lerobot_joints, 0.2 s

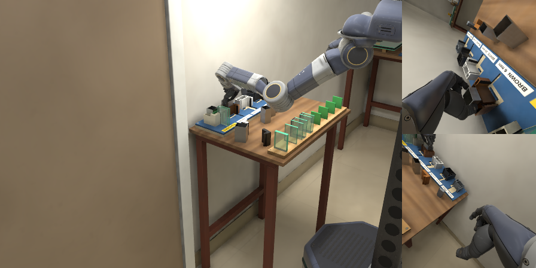R joints 100 90 -100 119 82 -44 6, 389 -341 177, 0 0 -100, 97 26 0, 54, tips 15 -1 124, 15 94 125, 6 43 74, -10 40 66, -21 39 60. L joints 30 58 -58 50 82 -63 -98, 659 168 78, 44 0 -90, -1 100 -1, 19, tips 16 -24 124, 15 -70 125, 6 -45 62, -10 -43 56, -22 -42 51. Torso joints 646. Base. Camera -464 1627 880, 59 -66 -46, -76 -65 -3
{"right_j1.pos": 100.1, "right_j2.pos": 90.3, "right_j3.pos": -100.4, "right_j4.pos": 119.0, "right_j5.pos": 81.8, "right_j6.pos": -43.9, "right_j7.pos": 5.8, "right_grip.pos": 56, "right_thumb_x.pos": 15.2, "right_thumb_y.pos": -0.6, "right_thumb_z.pos": 124.4, "right_index_x.pos": 14.9, "right_index_y.pos": 93.6, "right_index_z.pos": 125.2, "right_middle_x.pos": 6.4, "right_middle_y.pos": 43.4, "right_middle_z.pos": 74.4, "right_ring_x.pos": -10.0, "right_ring_y.pos": 40.3, "right_ring_z.pos": 66.0, "right_little_x.pos": -21.1, "right_little_y.pos": 39.4, "right_little_z.pos": 59.7, "left_j1.pos": 30.3, "left_j2.pos": 57.5, "left_j3.pos": -57.7, "left_j4.pos": 50.0, "left_j5.pos": 82.4, "left_j6.pos": -62.6, "left_j7.pos": -97.5, "left_grip.pos": 20, "left_thumb_x.pos": 15.8, "left_thumb_y.pos": -23.7, "left_thumb_z.pos": 124.3, "left_index_x.pos": 15.5, "left_index_y.pos": -69.5, "left_index_z.pos": 125.4, "left_middle_x.pos": 6.3, "left_middle_y.pos": -45.4, "left_middle_z.pos": 62.5, "left_ring_x.pos": -10.2, "left_ring_y.pos": -42.7, "left_ring_z.pos": 55.6, "left_little_x.pos": -22.2, "left_little_y.pos": -42.1, "left_little_z.pos": 50.7, "t1.pos": 646.4, "forward.pos": 0.0, "left.pos": 0.0, "turn_left.pos": 0.0}

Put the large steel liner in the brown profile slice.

{"right_j1.pos": 100.0, "right_j2.pos": 90.3, "right_j3.pos": -100.4, "right_j4.pos": 119.0, "right_j5.pos": 81.8, "right_j6.pos": -43.9, "right_j7.pos": 5.9, "right_grip.pos": 56, "right_thumb_x.pos": 14.7, "right_thumb_y.pos": -1.2, "right_thumb_z.pos": 124.4, "right_index_x.pos": 15.0, "right_index_y.pos": 93.6, "right_index_z.pos": 125.2, "right_middle_x.pos": 6.4, "right_middle_y.pos": 43.7, "right_middle_z.pos": 73.7, "right_ring_x.pos": -10.0, "right_ring_y.pos": 40.4, "right_ring_z.pos": 65.4, "right_little_x.pos": -21.7, "right_little_y.pos": 39.2, "right_little_z.pos": 59.0, "left_j1.pos": 30.3, "left_j2.pos": 57.5, "left_j3.pos": -57.7, "left_j4.pos": 49.9, "left_j5.pos": 82.4, "left_j6.pos": -62.7, "left_j7.pos": -97.6, "left_grip.pos": 4, "left_thumb_x.pos": 16.9, "left_thumb_y.pos": -34.7, "left_thumb_z.pos": 121.8, "left_index_x.pos": 16.5, "left_index_y.pos": -58.5, "left_index_z.pos": 122.9, "left_middle_x.pos": 6.3, "left_middle_y.pos": -45.5, "left_middle_z.pos": 62.5, "left_ring_x.pos": -10.3, "left_ring_y.pos": -42.9, "left_ring_z.pos": 55.2, "left_little_x.pos": -21.5, "left_little_y.pos": -41.7, "left_little_z.pos": 50.8, "t1.pos": 646.4, "forward.pos": -0.1, "left.pos": 0.1, "turn_left.pos": 0.0}
